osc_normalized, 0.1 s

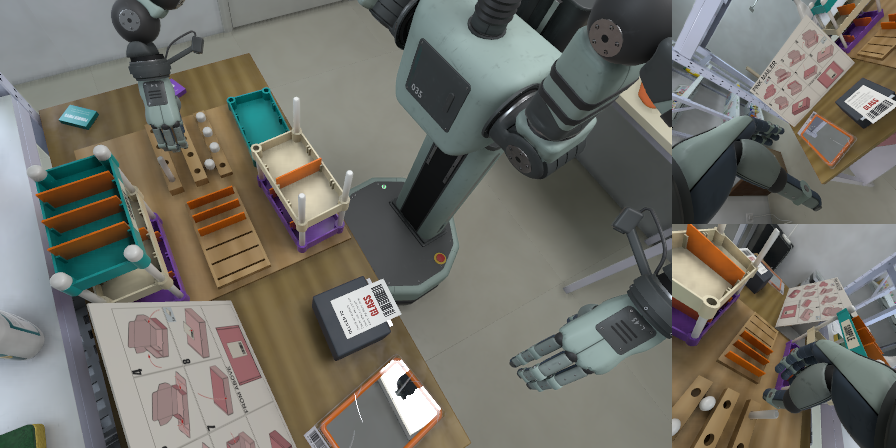R 589 -187 973, -2 0 -100, 34 94 0, 24, tips 13 21 105, 18 57 105, 3 58 105, -10 58 102. L 341 446 1118, 0 0 -100, -100 0 0, 81, tips 13 10 103, 18 -89 104, 3 -89 105, -11 -90 102. Base. Camera 631 345 1576, -30 -33 -90, -84 54 8

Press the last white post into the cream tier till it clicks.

[0.093, -0.035, -0.051, 0.001, -0.002, 0.006, 0.40, 0.000, 0.000, 0.000, 0.000, 0.000, 0.000, 0.000, 0.000, 0.000, 0.000, 0.000, 0.000, 0.000, 0.000, 0.000, 0.000, 0.000, 0.000, -1.00, 0.000, 0.000, 0.000, 0.000, 0.000, 0.000, 0.000, 0.000, 0.000, 0.000, 0.000, 0.000, 0.000, 0.000, 0.000]
